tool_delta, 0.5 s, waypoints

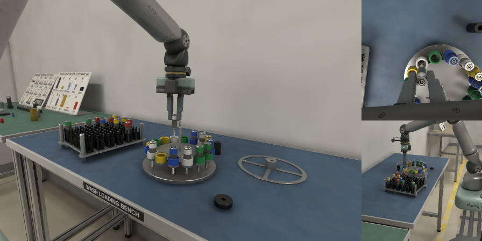R -16 112 591, 0 100 1, 94 0 -33, 18. Camera 243, 1 21 98, 100 -3 0

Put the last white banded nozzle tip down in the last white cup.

R500499544500500500482
